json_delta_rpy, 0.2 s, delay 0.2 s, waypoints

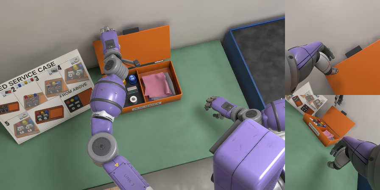R 399 -171 91, 24 9 -97, 91 33 26, 27, tips 15 26 124, 21 68 125, 4 68 125, -13 68 122. L 782 127 286, 57 -9 -81, -81 11 -58, 37, tips 15 -21 125, 21 -73 126, 4 -73 125, -12 -73 122. Base. Camera 69 255 1300, 39 -13 -91, -38 -93 -3

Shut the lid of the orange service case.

{"right": {"position": {"x": 0.2, "y": 0.2, "z": -0.2}, "thumb": {"thumb_x": 0.7, "thumb_y": 0.0, "thumb_z": -0.2}, "index": {"index_x": 0.2, "index_y": 0.1, "index_z": -0.3}, "middle": {"middle_x": 0.0, "middle_y": 0.1, "middle_z": 0.0}, "ring": {"ring_x": 0.0, "ring_y": 0.1, "ring_z": 0.0}}, "left": {"position": {"x": 26.6, "y": -2.0, "z": -26.1}, "rotation": {"roll": 0.0, "pitch": -0.4, "yaw": 0.0}, "thumb": {"thumb_x": 0.1, "thumb_y": 0.1, "thumb_z": 0.0}}, "base": {"forward": 0.1, "left": -0.2, "turn_left": 0.0}}
